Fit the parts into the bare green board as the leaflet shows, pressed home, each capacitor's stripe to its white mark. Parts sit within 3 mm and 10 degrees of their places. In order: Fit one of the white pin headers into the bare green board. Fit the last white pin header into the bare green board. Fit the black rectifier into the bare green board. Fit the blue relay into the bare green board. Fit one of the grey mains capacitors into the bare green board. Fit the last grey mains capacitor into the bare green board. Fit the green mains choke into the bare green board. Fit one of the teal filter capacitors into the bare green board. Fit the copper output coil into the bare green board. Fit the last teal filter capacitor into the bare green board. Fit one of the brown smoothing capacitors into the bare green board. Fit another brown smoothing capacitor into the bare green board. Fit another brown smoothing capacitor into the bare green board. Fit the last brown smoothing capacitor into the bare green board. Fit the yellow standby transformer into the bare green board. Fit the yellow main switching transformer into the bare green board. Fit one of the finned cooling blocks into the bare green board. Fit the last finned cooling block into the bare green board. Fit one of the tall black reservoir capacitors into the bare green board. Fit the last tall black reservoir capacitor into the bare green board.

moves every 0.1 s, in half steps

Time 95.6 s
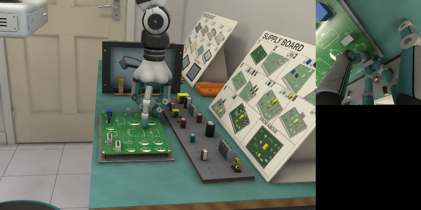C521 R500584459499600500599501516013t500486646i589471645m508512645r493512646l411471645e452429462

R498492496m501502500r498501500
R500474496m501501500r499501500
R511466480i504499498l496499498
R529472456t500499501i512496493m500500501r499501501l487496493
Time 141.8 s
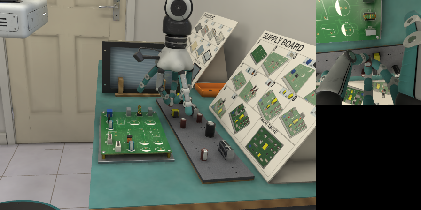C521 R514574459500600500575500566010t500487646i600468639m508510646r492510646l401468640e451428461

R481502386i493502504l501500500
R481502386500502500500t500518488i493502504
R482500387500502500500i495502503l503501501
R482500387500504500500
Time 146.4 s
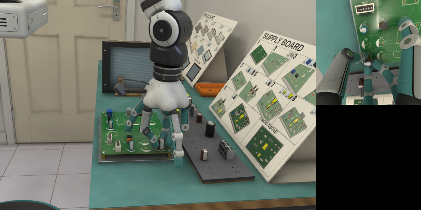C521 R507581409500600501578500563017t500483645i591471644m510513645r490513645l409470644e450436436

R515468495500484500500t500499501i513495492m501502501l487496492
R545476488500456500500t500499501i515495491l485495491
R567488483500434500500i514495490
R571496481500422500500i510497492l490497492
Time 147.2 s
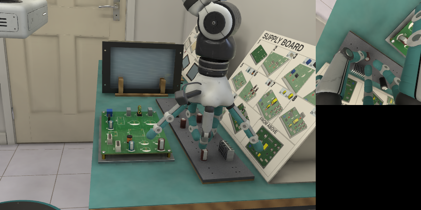C521 R529576404499600500510500599022t500481646i611464631m511515646r489515646l388464630e458446435

R520514495499480498500
hold
hold
R496500500l499500499
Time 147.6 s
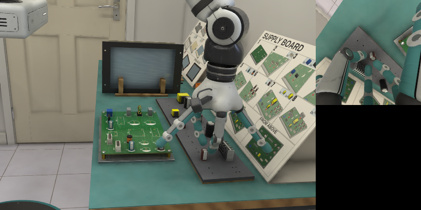C521 R534578403500600500497500600022t500481646i612463629m511515646r489515646l388463630e459449435

hold
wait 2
R497500503
hold
hold
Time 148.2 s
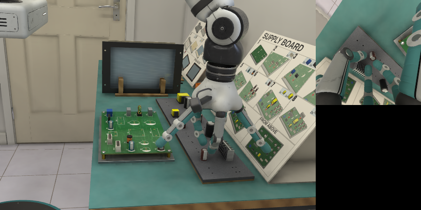C521 R534578403500600500497500600022t500481646i612463629m511515646r489515646l389464631e459449435

hold
R489508509
R483516516
R487524515
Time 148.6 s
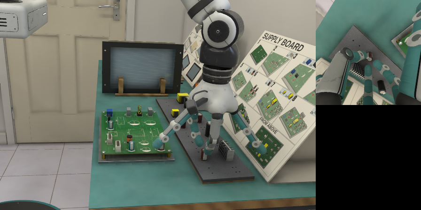C521 R532581405500600500497500600022t500481646i612463629m511515646r489515646l389464631e459449436

R494526507
R496522502
R496514502
hold
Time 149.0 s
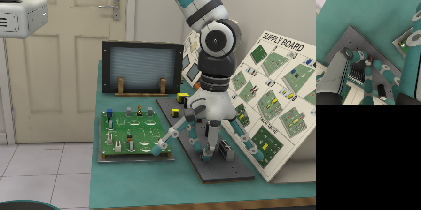C521 R532585405500600500497500600022t500481646i612463629m511515646r489515646l389464631e460451435

hold
Rt500501500m499499500r501500500
Rt500504500m497497500r503497500
Rm497496500
Rt500504500m497496500r502496500
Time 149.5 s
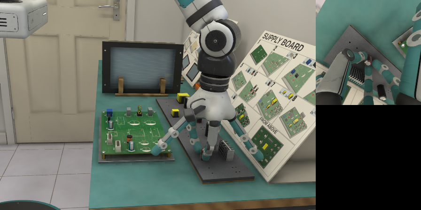C521 R532584405500600500497500600018t500483646i612463629m510514647r490514646l389464631e460451435

Rt500504500m497496500r502496500
Rt500505500m497496500r502496500
Rt500501500m499499500r501500500
Rt500508495i498501502m495493495r504495496l500500499
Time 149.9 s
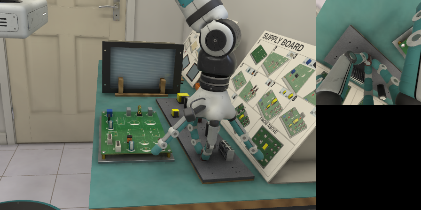C521 R532584405500600500497500600013t500485648i612463629m508511648r491512647l389464631e460451435

Rt500516489i495502504m491487490r508489491l502501502
Rt500521486i494502505m488483487r511485488l505502504
R497498499i494502505l506502505
R496486500t500519487i494502505m489484488l506502505
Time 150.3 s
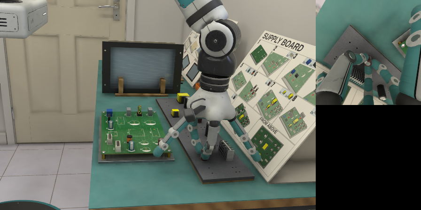C521 R532584405500600500497500600010t500487646i607465634m507510647r492511646l394466635e460451435

R494470501i494502505l506502505
R481452502i494502504
R462446504i494502504
R435452507502502499500i494502504
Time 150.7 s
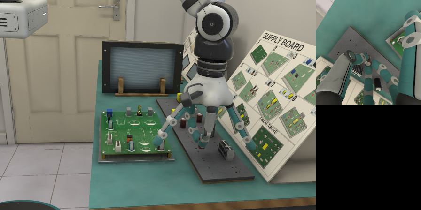C521 R528576405500600500497500600010t500487646i600468640m507510647r492511646l400468640e456443437

R412470509503504501500i493502504
R399488510503506501500
R399502510501506502500
R414518508501504502500i497501501
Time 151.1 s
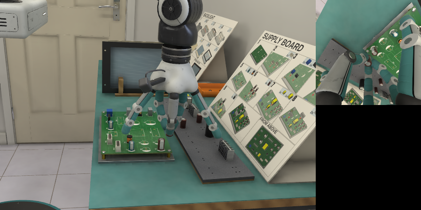C521 R508572407500600501501499600010t500487646i593470643m507510647r492511646l400468640e446431437

R433530506501502502500
R458534504i497501501
R479532503
R492520501
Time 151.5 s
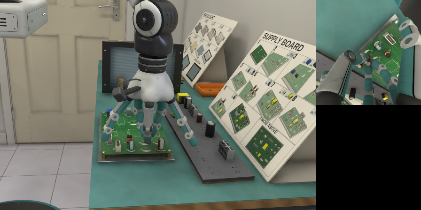C521 R499578408499600501502499600010t500487646i590471644m507510647r492511646l400468640e445431435

hold
hold
R496500502
hold
R498504501501500502500
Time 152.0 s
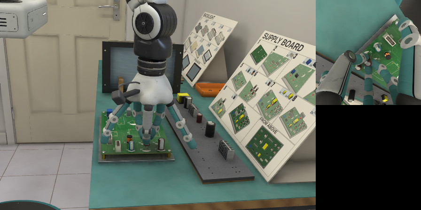C521 R498579408499600501502499600010t500487646i590471645m507510647r492511646l400468640e446431435

R498506501
R498508501501500502500
R496510502
R496512502
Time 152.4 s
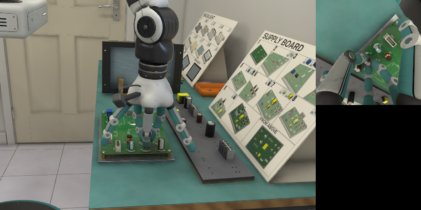C521 R498581409498600502502498600010t500487646i590471645m507510647r492511646l400468640e447433435

R498512501
hold
hold
hold
R496514502
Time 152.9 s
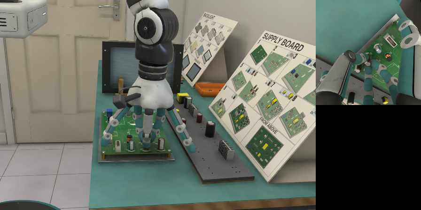C521 R499581409498600502502498600009t500487646i590471645m507510646r492510645l400468640e447433435

R496520500
R497522499
R498518501t500518488m489484487r509486490
R498514501t500519488m489485488r510486490
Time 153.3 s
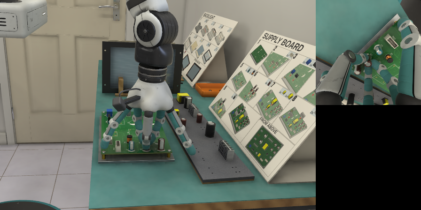C521 R499582409498600502502498600009t500487645i590471645m507510646r493510645l400468640e448434434

R498508501
R498502501
R498498501
hold
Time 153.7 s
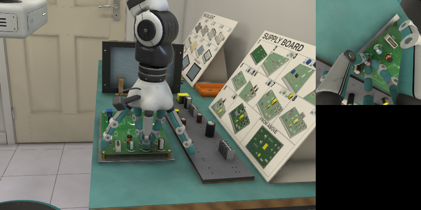C521 R498582409497600502502498600009t500487646i590471645m507510646r492510645l400468640e447434435

R497498499
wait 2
Rt500515491m492488492r508489492
Rt500505498m497496498r503496498
Rt500499500m500501500r500501500
R498500501
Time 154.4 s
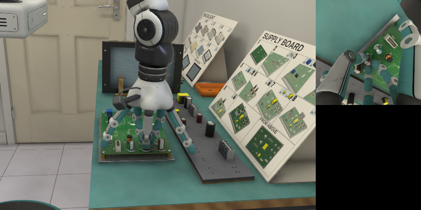C521 R499582409498600502502498600012t500486646i590471645m507511647r492511646l400468640e447434435

Rt500499499m500500499r500500499
Rm500500499r499500499
Rt500499499m501501499r499501499
Rt500499500r499501500
R496498502t500499500
R499482503t500498500i504499498m502502500r499501500l498499498
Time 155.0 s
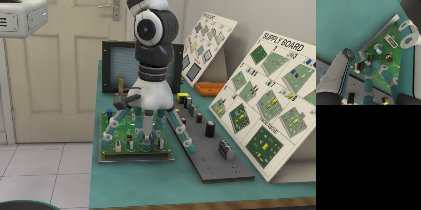C521 R499582409498600502502498600016t500484646i590471645m508513646r491513645l400468640e447433435

R504468509500504500500t500498501i513496492r499502501l493498495
R521466532500520500500i515495491m502502501
R540474559500540500500t500499501i515495490r499502501l491497493
R557486577497560499500i511496492l493498494
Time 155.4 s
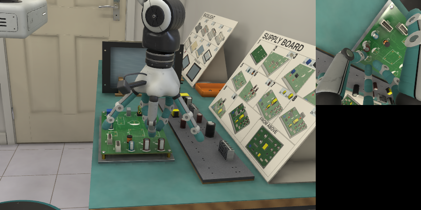C521 R503575415498600502517498599020t500482647i604466636m510515646r490515646l393466635e447430440

R563494586497576499500i507498494l495498495
R564500588499582498500i505498496l497499497
R560500585499584498500m501500500l497499497
R561502587499584498500i502499498
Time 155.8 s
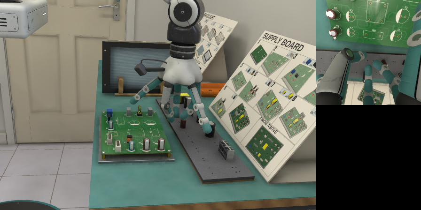C521 R517574433499600501568500573021t500481647i612463630m511515647r489515647l391465632e452432450

R564502588499582498500
R558502581500572500500l496499496
R551506569500558500500
R535516548501538497500i502500498
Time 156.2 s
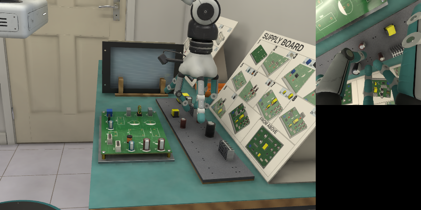C521 R529575449499600500594501534022t500481647i609464632m511515647r489515647l390464631e458437459

R519524529501520497500
R508518512502508499500
Ri502499498
hold
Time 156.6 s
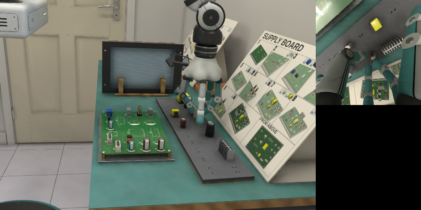C521 R534578455500600500598500520022t500481647i608465634m511515647r489515647l389464631e461440461

hold
hold
hold
R497500497
hold
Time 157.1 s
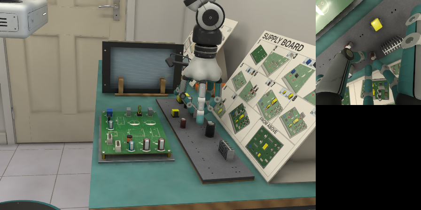C521 R533578455500600500598500520022t500481647i608465634m511515647r489515647l389464631e461440461

hold
hold
R506508508
R512518517
R508526514
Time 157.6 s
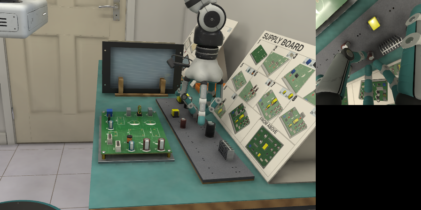C521 R535580456500600500598500520022t500481647i608465634m511515647r489515647l389464631e462442462

R502526504
R497520499
R497512499t500502500i505498495m499499500r501499500l498499498
R497506499t500505500m497496500r503496500
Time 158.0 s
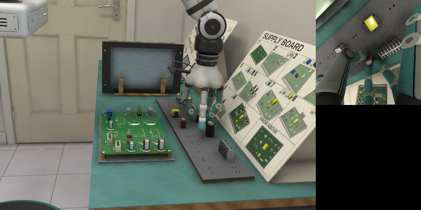C521 R536584457500600500598500520021t500482647i608465634m511515647r489515647l389464631e464445462

Rt500505500
Rt500505500m497496500r503496500
Rt500505500m496495500r503495500
Rt500505497m497496497r502496497
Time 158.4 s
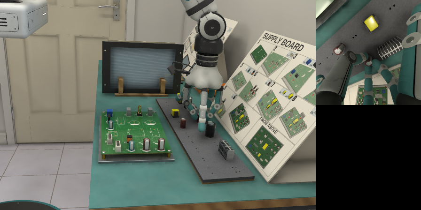C521 R536584457500600500598500520013t500486648i609464633m509512648r491512648l389464631e464445462

Rt500512492i501500499m493491493r507491493l501500501
Rt500520486i498501502m489486488r511486488l504501503
R497498499t500521486i496502504m489485488r511485488l507502506
R497484497t500520487i495502504l507502505
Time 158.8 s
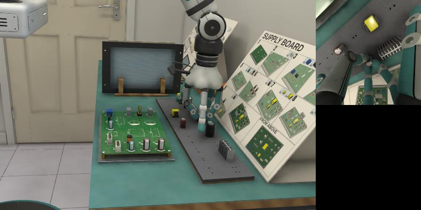C521 R536584457500600500598500520010t500488646i606465635m508511646r492511646l393465634e464445462

R493468494500504500500t500519487i495502504l506502505
R481458482500526500500i496501503l506502505
R468460468500550500500i496501503r511486489l506502504
R462472460500570500500i498501501l503501502
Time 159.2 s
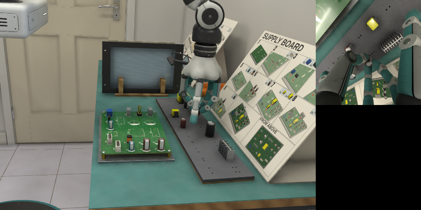C521 R532577453500600500600500502010t500488646i601467639m508511646r492511646l400467640e459438460

R461484458500582500500l502501501
R462492460500586500500l503501502
R464496464500586500500
R465500465500586500500
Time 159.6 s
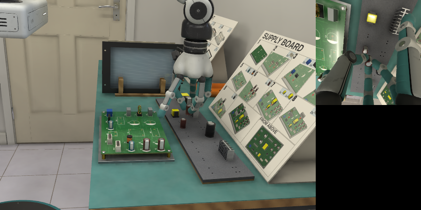C521 R525574445501600500582500443010t500488646i596469643m508511646r492511646l403469642e455433456

R465502465500588500500
R466500467500588500500
R467500466498586501500
R467500466498586501500
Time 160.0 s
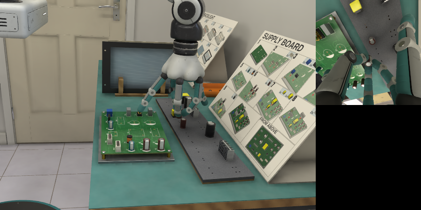C521 R518574438500600499532499405010t500488646i595469643m508511646r492511646l405469643e452431452

R468502468500588500500
R468500468499588498500
R466500467497586499500
R465500465498586501500
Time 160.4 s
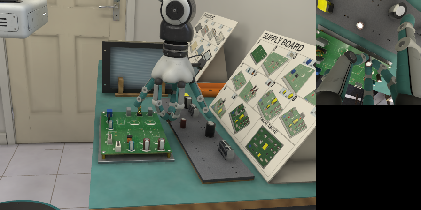C521 R511574431500600498468499405010t500488646i595469643m508511646r492511646l405469643e449429449

R465502465500588500500
R464502464500588500500
R463502462500586500500
R460506459498586501500
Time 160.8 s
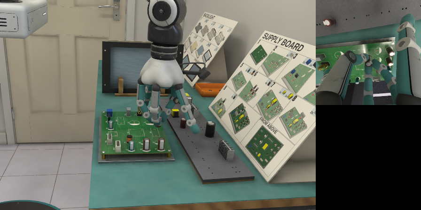C521 R504574423499600499417499444010t500488646i595469643m508511646r492511646l405469643e446428445

R460512459498580501500
R468520468500556500500
R478526481500530500500
R490520492
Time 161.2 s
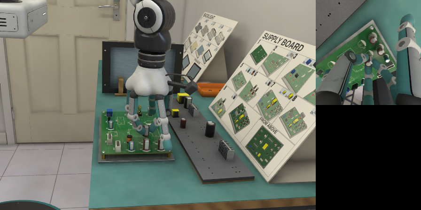C521 R498578416498600499401498484010t500488646i595469643m508511646r492511646l405469643e446429440

hold
hold
Ri504498497m488486488r512486489
R496500502500500500500
hold
